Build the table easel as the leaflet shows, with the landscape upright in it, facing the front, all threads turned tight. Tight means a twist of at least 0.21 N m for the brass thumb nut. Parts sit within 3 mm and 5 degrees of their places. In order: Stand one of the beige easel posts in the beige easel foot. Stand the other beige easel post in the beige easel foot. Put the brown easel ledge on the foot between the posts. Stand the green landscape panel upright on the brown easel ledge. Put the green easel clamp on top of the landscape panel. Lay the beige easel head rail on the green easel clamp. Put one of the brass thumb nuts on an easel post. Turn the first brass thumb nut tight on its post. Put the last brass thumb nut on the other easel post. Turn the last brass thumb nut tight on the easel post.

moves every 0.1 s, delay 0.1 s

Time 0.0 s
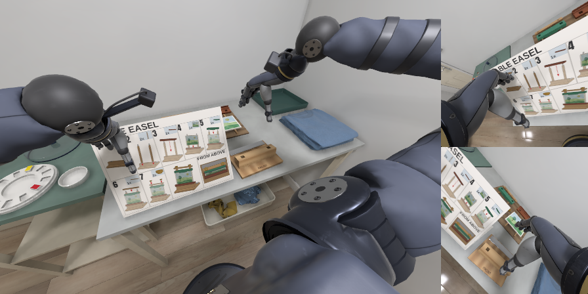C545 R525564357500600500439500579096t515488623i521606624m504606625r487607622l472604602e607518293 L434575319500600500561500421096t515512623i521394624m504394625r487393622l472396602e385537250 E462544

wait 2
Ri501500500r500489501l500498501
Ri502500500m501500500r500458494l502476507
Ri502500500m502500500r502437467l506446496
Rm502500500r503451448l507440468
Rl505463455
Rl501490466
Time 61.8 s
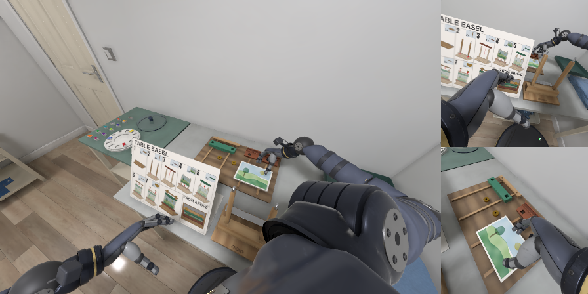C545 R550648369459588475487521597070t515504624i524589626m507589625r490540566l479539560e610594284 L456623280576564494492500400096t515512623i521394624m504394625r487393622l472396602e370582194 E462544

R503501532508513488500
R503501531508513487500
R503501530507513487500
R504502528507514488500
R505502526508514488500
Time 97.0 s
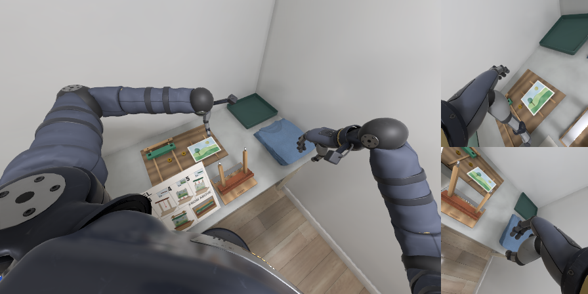C556 R576615322517599498454509589034t515522624i524571625m506572625r490540566l478539560e610604241 L481619367500600500522500402096t515536607i521372609m504374612r487373607l470379588e406566331 E522555

Lm500497497l499497497
L499502501500499500500t500497504i500502501m500501501r500504504l501502503
L499506502500497500500t500494505i500506503m500504502
L497515505499494500500t500498503i500504503m500504503r500502502l501502502
L494526509498491500500t500496502i500502502m500502501r500501501l500501501
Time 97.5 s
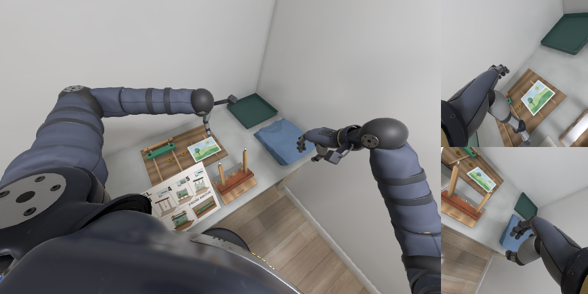C556 R576615322517599499454509589034t515522624i524571625m506572625r490540566l478539560e610604241 L481621368500600500525500403096t515532610i521374610m504372610r487374608l470378587e407566331 E522555

L492537513499490500500t500485508i500508504m500505502
L491544515500490499500t500499501i500499500m500500501
L490548514500491499500t500493505i500504503m500503502e507517499
L489549513500493500500t500508496i500496499m500499500e508516499
L490549511500494500500i500498499e509518498
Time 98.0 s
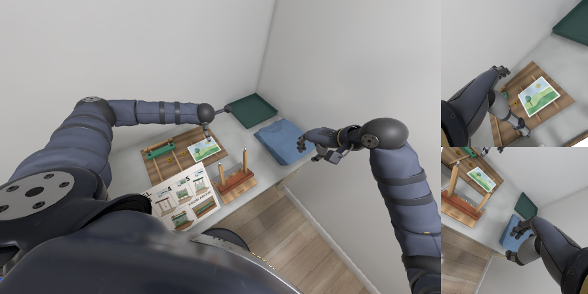C556 R576614322517599498454509589034t515522624i524571625m506572625r490540566l478539560e610604241 L476643375501600498541498409096t515524615i521378613m504376613r487374609l470379588e410574330 E522555

L491549510501495500500e509520497
L490549509501496500500e510521497
L490549509501496500500e511521496
L490549508501497500500e513521496
L490549507501498500500e514521495
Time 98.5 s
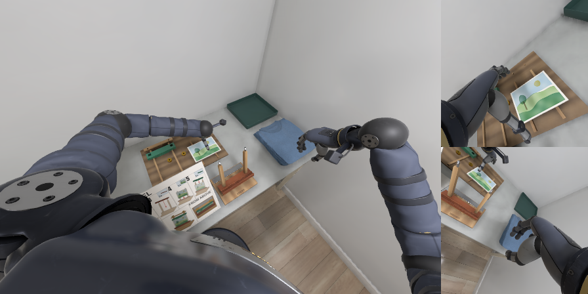C556 R576614322517599499454509589034t515522624i524571625m506572625r490540566l478539560e610604241 L471670380501600498549498413096t515531611i521375611m504375612r487374609l470379588e416585329 E522555

L491545506501498500500e515520495
L494538505
L496527503501499500500
L498516501
L500507500
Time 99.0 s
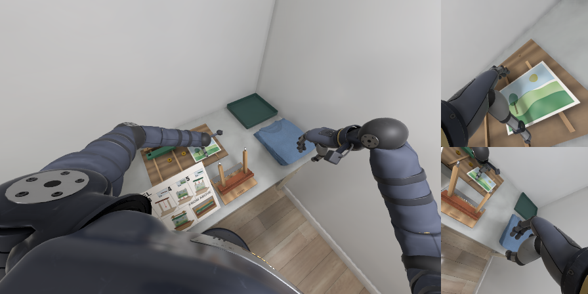C556 R576615322517599498454509589034t515522624i524571625m506572625r490540566l478539560e610604241 L467691383501600499551499414096t515531611i521375611m504375612r487374609l470379588e423595326 E522555

L500502500
hold
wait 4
L500502499
L500505499
L500509500501501500500
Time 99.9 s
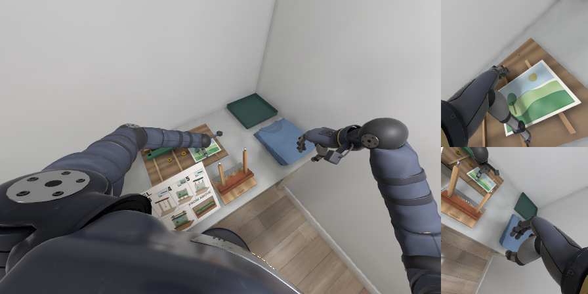C556 R576615322517599498454509589034t515522624i524571625m506572625r490540566l478539560e610604241 L467692383501600499551499414096t515531611i521375611m504375612r487374609l470379588e424596326 E522555

L500511500
L501512499
L501511500t500497502i500504503m500503503r500505504l501502502
L500509500t500491507i500512509m500511509r500512509l502508508
L500506500t500489508i500512509m500511509r500513509l501508508
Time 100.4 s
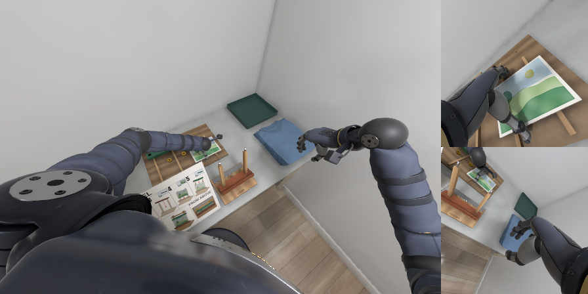C556 R576615322517599498454509589034t515522624i524571625m506572625r490540566l478539560e610604241 L467698383501600500550500414096t515531611i521376612m504375613r487375610l470379588e427600325 E522555

Lt500491505i500512507m500512507l501510508
Lt501497502i500503501m500499499r500502501l500505504
Lt500497500i500504500m500499497r500503501
Lt500491503i500505501
Lt500491503i500506502m500502499
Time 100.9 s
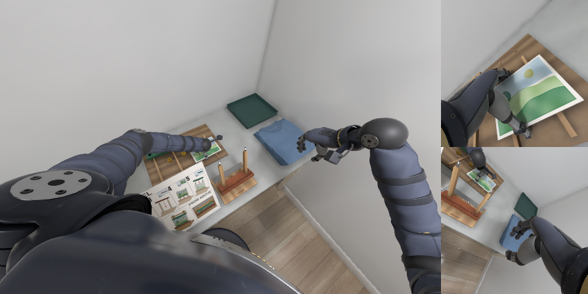C556 R576615322517599499454509589034t515522624i524571625m506572625r490540566l478539560e610604241 L467699383500600501550501414096t515526616i521383618m504383619r487383617l472390598e428601325 E522555

Lt499490504i500510505m500506503l500503502
Li500512505m500507503
Lt498493503i500512506r501505502
hold
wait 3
R500499504499502500500 L500499499
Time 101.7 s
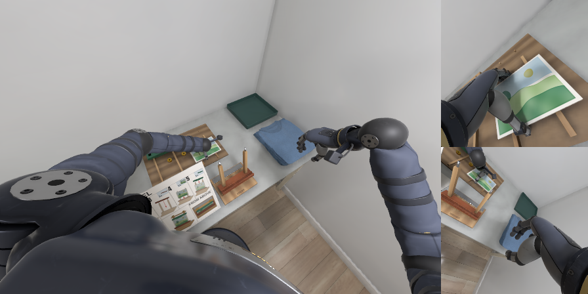C556 R576615322517599499454509589034t515522624i524571625m506572625r490540566l478539560e610604241 L467699383500600501551501414096t515524617i521382618m504383619r487383616l472393600e428601325 E522555

R500497509499505500500 L500493499
R499492519498509499500 L501484501
R499488528496513498500 L504474501501501500500e490485507
R498484538495515498500 L510466502502504501500e490482509
R497482545495517498500 L516460502504506502500t497491503i500510504e491482508
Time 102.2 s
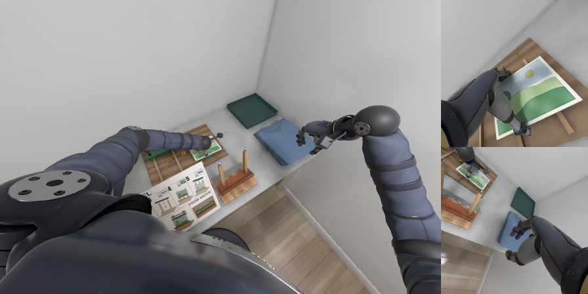C556 R576612329517598493466513593034t515522624i524571625m506572625r490540566l478539560e607602251 L468692383500600501550501413096t516524617i521383618m504383619r488383616l472393600e425597326 E522555

R497480548496518497500 L522457503506508503500e496484508
R497479549496518496500 L527455503508510504500e501485509
R496479548496517495500 L530456502509510504500e505486509
R496480547496517495500e475454542 L532457501509509503500e508487509
R496482544496516494500e477447537 L534458501510509503500
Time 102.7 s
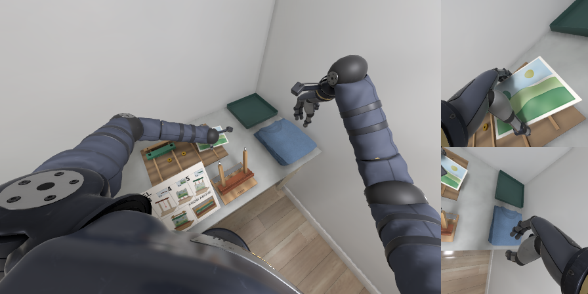C556 R575601354517596477498523597034t515522624i524571625m506572625r490540566l478539560e594587277 L480669384496599514536515408096t515523617i521383618m504383619r488383616l472393600e423588330 E522555

R497485538495516493500e471451531 L536460501511510504500
R498491526496513493500e471466522 L539462500512510503500
R499498516497509494500 L540464499512509503500
R501503506499506497500 L542468496513509503500
R502504501500503498500 L545471495515509502500
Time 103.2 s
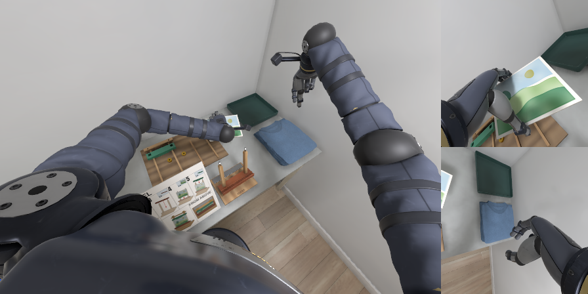C556 R573595371520591464526531592034t515522624i524571625m506572625r490540566l478539560e580565292 L500648385494593535518536408096t515523617i521383618m504383619r488383616l472393600e432583335 E522555

L547475492516509501500e533499504
R501501499 L548478491516509501500e536499502
L548482488516508500500e538502499
L548486485516508499500e539505496
L548489482517509499500e539507493
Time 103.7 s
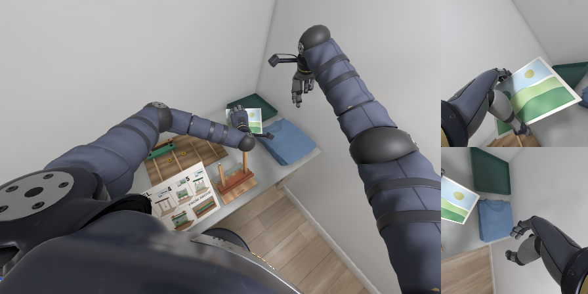C556 R574596371521590463529531591034t515522624i524571625m506572625r490540566l478539560e579565293 L525635382500579561503561421096t515523617i521383618m504383619r488383616l472393600e450584336 E522555

L547491481517509499500e538508490
L545493479516509499500e537508488
L542494478516509498500e534508487
L538493478516510498500e530507487
L533491481516509498500e525506487
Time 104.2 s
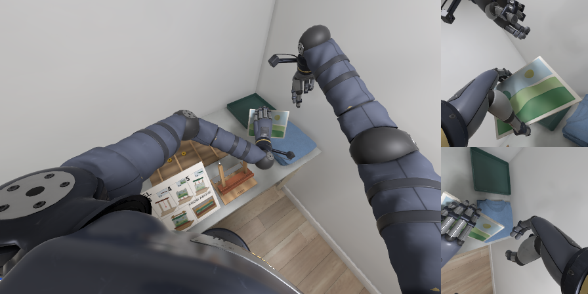C556 R574596371521591463529530591034t515522624i524571625m506572625r490540566l478539560e579565293 L551629372513557581493582444096t515523617i521383618m504383619r488383616l472393600e470587330 E522555

L525488486516508498500e517507489
L519487490514508498500t498493502i499511504m501506502e509507492
L512486495511506498500
L508484500507504498500
L504487503504502499500
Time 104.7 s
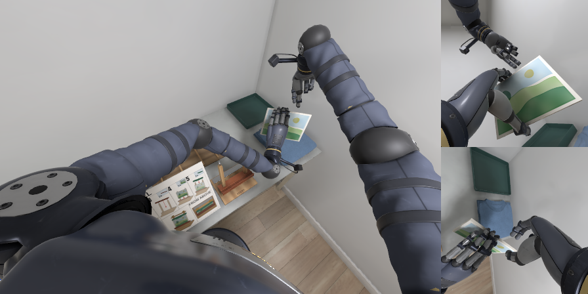C556 R574596371521591463529531591034t515522624i524571625m506572625r490540566l478539560e579565293 L564622366527533590490594469096t515523617i521382618m504383619r488383616l472393600e479590325 E522555

L501491503
L500496501
hold
hold
hold
hold
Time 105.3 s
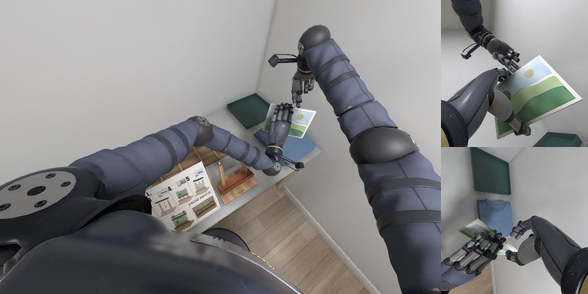C556 R574596371521591463529531591034t515522624i524571625m506572625r490540566l478539560e579566293 L565618367529529591490596472096t515523617i521382618m504383619r488383616l472393600e479589326 E522555

hold
R500502499500499501500
R501506498500498501500
R503510496500497501500
R504513494
R504514494501499501500
R503513494t500505500i500496500m500496500
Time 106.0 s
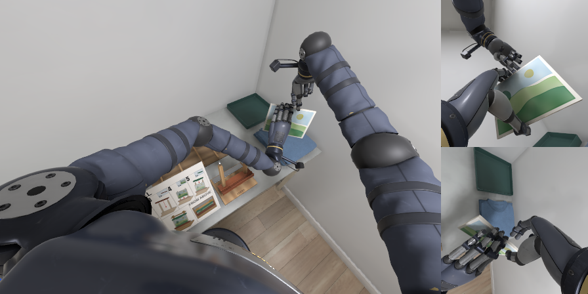C556 R575600370521591464525531592034t515522624i524571625m506572625r490540566l478539560e582569291 L565618367529530591490596472096t515523617i521382618m504383619r488383616l472393600e479589326 E522555

R502510496i500495500m500495500
R501506497t500505500i500495500m500495500 L499499500
R500503498t500505500i500495500m500495500
Rt500504500i500495500m500495500
R500500500t500504500i500495500m500495500
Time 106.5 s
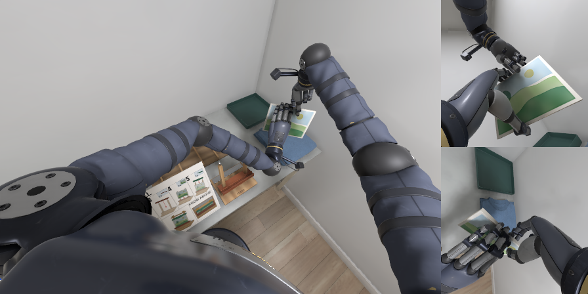C556 R576605368520591465525530592022t515528624i524565626m506566625r490540566l478539560e584573289 L565618367529530591490596472096t515523617i521382618m504383619r488383616l472393600e479589326 E522555

Rt500504500i500494500m500495500 Lt497494502i500512505
Rt500504500i500494500m500495500
Rt500505500i500494500m500495500
Rt500505500i500499500m500495500
Rt500505500m500495500
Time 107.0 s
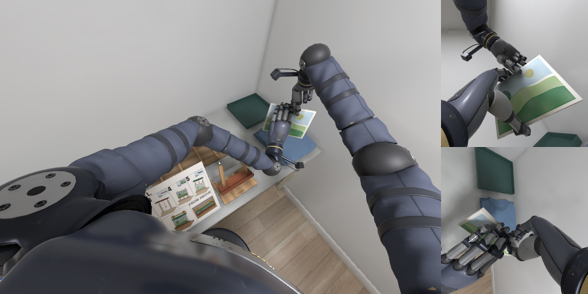C556 R576605368520591465525530592008t515535625i524557626m506558625r490540566l478539560e584573289 L565617367529529591490596472096t515523617i521383618m504383619r488383616l472393600e479589326 E522555

Rt500503499i499496499m500499499
Rt501508497i499492498m500496498r500500498l500500498
Rt501515494i498490497m500493496r500500497l501500497
Rt501517493i498490496m500492495r500500497
Rt501517494m499491496r500500497l501501497 L500500500t502496502i499509504m500505502r500503501
Ri498490496r500500497 Lt499498501i500503502m500502501r500501500
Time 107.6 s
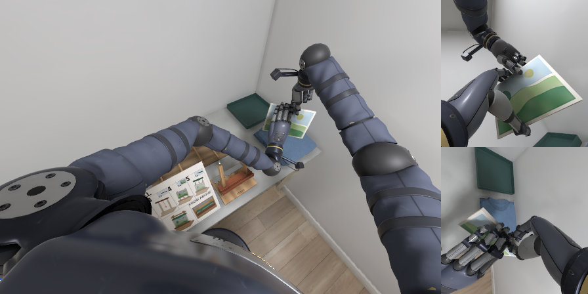C556 R576605368520591465525530592003t515538624i524556626m507555625r490540563l479539557e584573289 L565617367529529591490596472096t515524617i521383618m504383619r488383616l472393600e479589326 E522555

Rr500500497l501500498 Lt498500499i500499499m500499499r500499499l500499499
Rm500492496r500500497l500500498 Lt498501499i500498498m500497498r500497498l500498498
Lt499503498i500497498m500497497r500496498l500496497
Rr500501497l500500498 Lt500505497i500496497m500496497r500496497l500495497
Lt497509491i500492492m500492493r500491492l499490492
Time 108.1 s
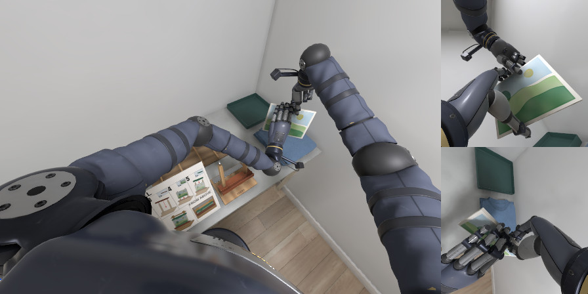C556 R576605368520591465525530592003t515537624i524555626m506555625r490540559l479540554e584573289 L565618367529529591490596472096t515526616i521380616m504380618r488380614l472391598e479589326 E522555

Rl500501498 Lt500506493i500494494r500493494l499491491
Lt501502496r500495496
Rr499501499 Lr500499499l499496495
Lt501499501
Rr499501499l500501499 L499499497t500500501i500501500
L498498493l499496496e495504500
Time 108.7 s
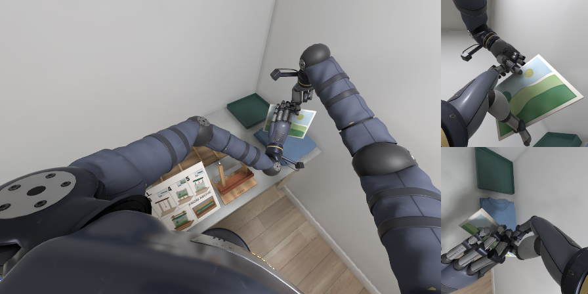C556 R576605368521591465525530592003t515537624i524555626m506555625r490542556l478541552e584573289 L565618367529530591490596472096t515533608i521373609m504372611r488372607l471381590e479589326 E522555

L496496487e491508500
L494495482e488511499
L493493481500500500500e489512498
L494494482e489511497
L495495486e492510497
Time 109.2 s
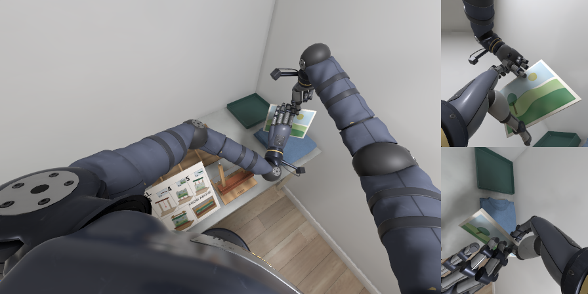C556 R576605368521591465525530592003t515537624i524555626m506555625r490542556l478542551e584573289 L563615359529530591490595472096t515534609i521374609m504372611r488372607l470377587e474593326 E522555

L497497491e494508498
L499498496
hold
L500500500
hold
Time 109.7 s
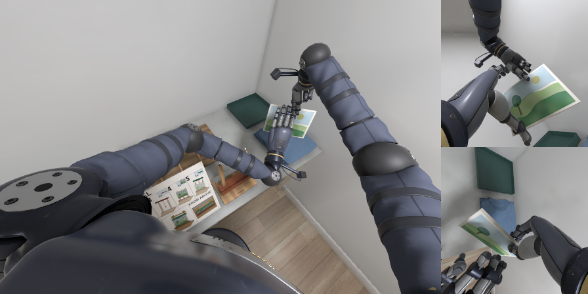C556 R576605368521591465525530592003t515537624i524555626m506555625r490542556l478542551e584573289 L562613355529530591490595472096t515534609i521374609m504372611r488372607l470377587e472596325 E522555

Rt502517493r500501500
hold
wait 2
Lt500499500i500501501m500501500
Lt500496504i501505506m500503503r500508504l500501501
Lt503489509i502512511m501510508r499541508l501520515
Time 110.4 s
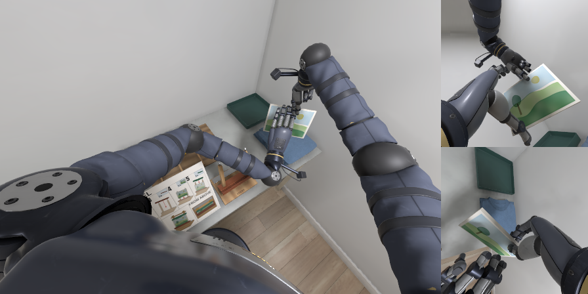C556 R576605368521591465525530592003t516537624i524555626m506555625r490543556l478542551e584573289 L562614355529530591490595472096t515533609i521374610m504372611r488372607l470377586e472596325 E522555

Lt501484511i502515511m502514511r501579485l505561515
Lt501484510i501515509m502516511r502573462l508577485
Lt501489506i500510505m501512507r502540454l506556457
Ll503520461
Lt498498501l501502481
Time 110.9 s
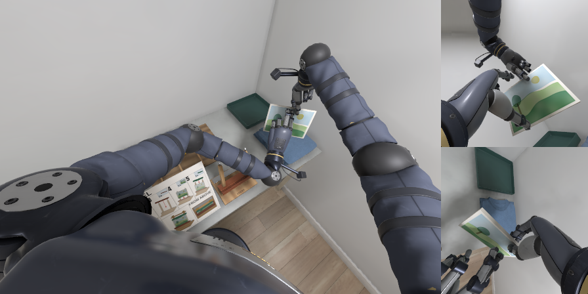C556 R576605368521591465525530592003t516537624i524555626m506555625r490543556l478542551e584573289 L562614355529530591490595472096t517514622i523392623m506391624r489459578l478459580e472596325 E522555

hold
L499499498t498492501i500508501m500509500r500500498l500500497
L497499496499500500500t499485501i500512501m500512500e495504499
L490500495496499501500t500485501i501511500m500512500e486509498
L480501495492499502500t500488500i501506499m500512500e477509501
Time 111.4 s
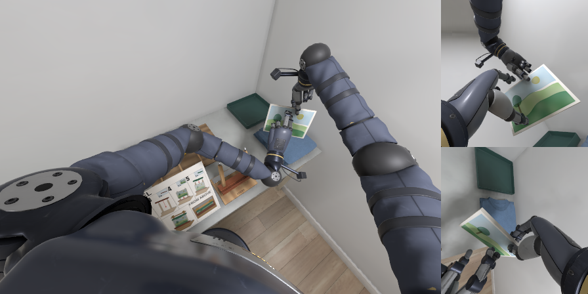C556 R576605368521591465525530592003t516537624i524555626m506555625r490543556l478542551e584573289 L561613354529530591490595471087t515504624i523403627m506401625r490460566l478461560e471596325 E522555

L468503498488498502500t500488500i500508499m500512500e469504506
L458507503486497502500t500493500i500511500m500511500e462501508
L452512507485496502500t500495500m500505500e456499507
L450514510485496502500m500504500e454498505
L450515511487496502500t500497500i500500499m500502500l501500499e453496503
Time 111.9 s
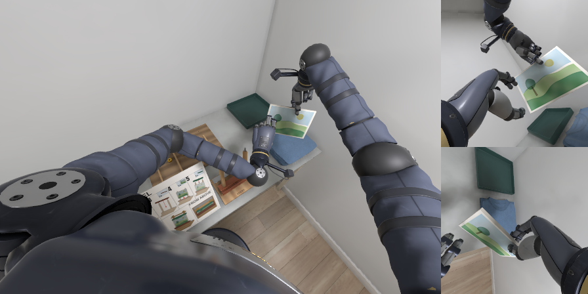C556 R576605368520591465525530592003t516537624i524555626m506555625r490543556l478542551e584573289 L543618355524551583488586451055t515488624i524418626m506418625r490460566l478461560e453599328 E522555

L450516511488496502500t500492499i500502499m500504499r500500498l501500498e454495501
L450517511488495502500t500499500i500502500m500501500r501500500l501500500e455494498
L450517512488495502500t500502500i500501500r500500501e456492496
L450517512489495501500m500499500l500500501e456490494
L450518511490495501500i500499500m500499500e458489492
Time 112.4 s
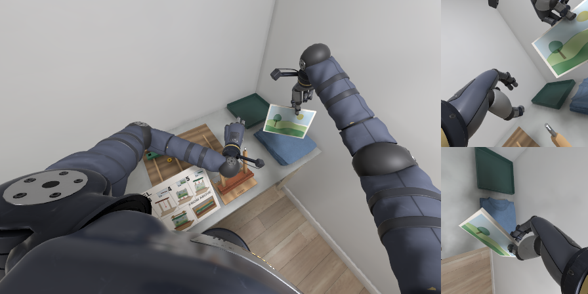C556 R576605368520591465525530592003t516537624i524555626m506555625r490543556l478542551e584573289 L516627361515570570490572431049t515485624i524420625m506420625r490460566l479461559e428596328 E522555

R499500498500498500500 L450518511490495501500e460487490
R497501496499496499500 L451518511490494501500e462486489
R494505491499494499500 L451518511491494501500e464485488
R488508484499490500500 L451519511491494501500e466484487
R482512476499486500500e517514486 L450519510491494501500e469483486
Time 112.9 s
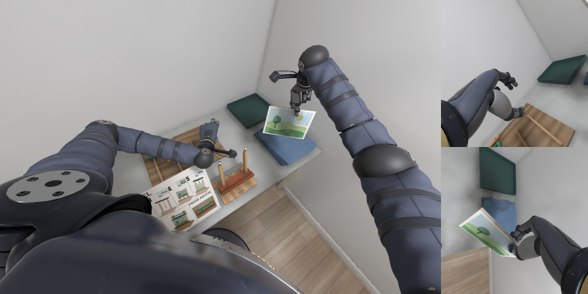C556 R574606366523591465520531593003t516537624i524555626m506555625r490543556l478542551e585575288 L489638366508582557496558418052t515486624i524420625m506420625r490460566l479461560e406588322 E522555

R477515469499483500500e521513483 L451519510491494500500e471483486
R473518465499483500500e518517482 L451520510491493500500e475484487
R470519464499484501500 L451521510491493501500
R468520464500484501500 L451521511491493501500
R467521466501485502500 L451522511491493500500
